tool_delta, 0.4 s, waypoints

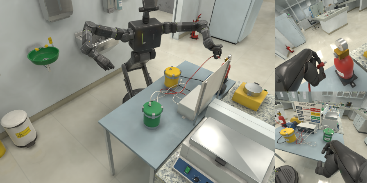R -197 816 1255, 38 85 37, 69 0 -72, 15, tips 18 26 107, 17 68 108, 6 44 75, -10 40 66, -21 39 59. L 727 919 1557, 26 96 -11, -73 12 -67, 3, tips 18 -34 106, 18 -59 107, 6 -45 62, -10 -43 55, -22 -42 50. Base. Camera 1126, 0 64 76, 100 0 0

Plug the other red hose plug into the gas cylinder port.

R501500500500499499501t500500500i500500500m500500500r500500500l501500500 L515498495502498500497t501488494i502511494m500501501r500500499l501500501 B500500500
